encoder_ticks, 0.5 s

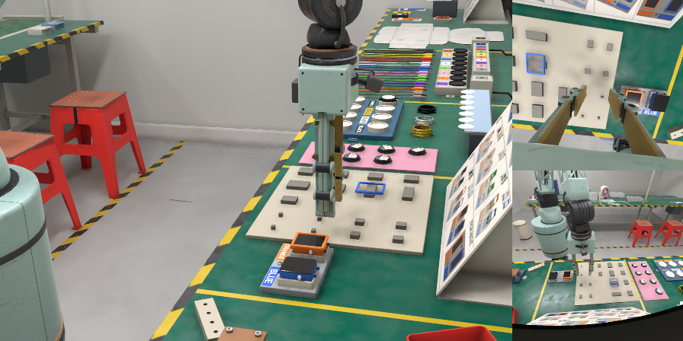R joints 62 36 125 -2 20 30, 309 -543 876, -1 0 -100, -100 0 1, 59. Torso joints 113. Camera -788 -753 1371, 89 28 -37, 28 -96 -4
2757,2452,3472,2022,2270,2388,59,113

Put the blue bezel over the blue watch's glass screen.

2665,2493,3365,2047,2331,2457,59,113
